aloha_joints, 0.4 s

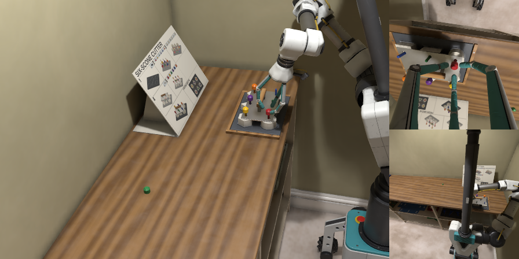R joints 148 29 -85 131 117 -92 35, 485 -8 94, 25 -5 -97, 37 93 5, 32, tips 0 -22 200, 19 11 199, -20 11 200. Torso joints 123. Base. Camera 253 1432 1074, 28 -76 -59, -95 -30 -7
[2.576, 0.499, -1.481, 2.280, 2.039, -1.603, 0.605, 0.18, 0.000, -0.022, 0.200, 0.019, 0.011, 0.199, -0.020, 0.011, 0.200, 0.123, 0.000, 0.000, 0.000]

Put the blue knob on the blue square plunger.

[2.535, 0.512, -1.491, 2.013, 1.993, -1.698, 0.297, 0.18, 0.000, -0.022, 0.200, 0.020, 0.011, 0.200, -0.020, 0.011, 0.200, 0.122, 0.000, 0.000, 0.000]
